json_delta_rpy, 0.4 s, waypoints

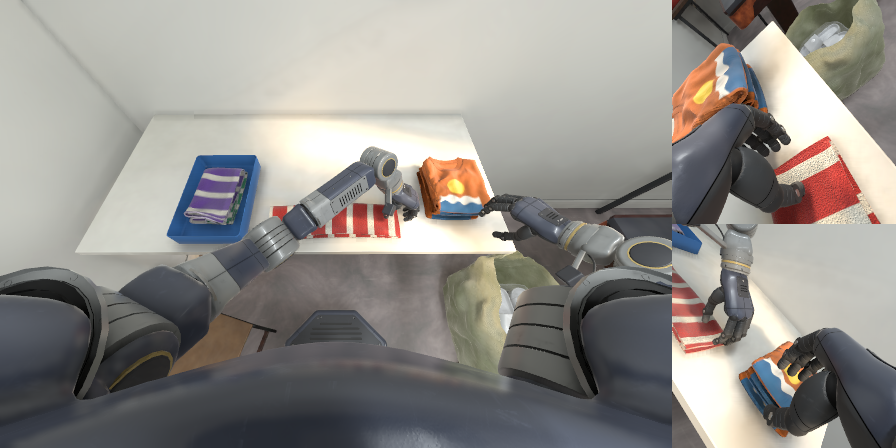R 359 -389 175, 32 19 -93, 81 46 38, 45, tips 15 17 124, 21 77 126, 4 76 125, -12 76 122, -28 79 109. L 449 -193 55, 0 10 -100, 2 100 10, 46, tips 15 -16 124, 21 -77 126, 4 -77 125, -13 -78 121, -28 -80 109. Base. Head 0 62. Camera 97 -3 666, 47 0 -88, 0 -100 0

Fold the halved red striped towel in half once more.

{"right": {"position": {"x": -0.9, "y": 1.0, "z": 0.2}, "thumb": {"thumb_x": 0.0, "thumb_y": -0.2, "thumb_z": 0.3}, "index": {"index_x": 0.0, "index_y": 0.0, "index_z": 0.2}, "middle": {"middle_x": 0.2, "middle_y": -0.8, "middle_z": -0.3}, "ring": {"ring_x": 0.0, "ring_y": 0.2, "ring_z": 0.0}, "little": {"little_x": 0.0, "little_y": -0.9, "little_z": 0.1}}, "left": {"position": {"x": 0.1, "y": 0.6, "z": -36.4}, "thumb": {"thumb_x": 0.2, "thumb_y": 0.7, "thumb_z": -0.1}, "middle": {"middle_x": 0.1, "middle_y": -0.7, "middle_z": -0.2}, "little": {"little_x": 0.0, "little_y": -0.4, "little_z": 0.6}}}
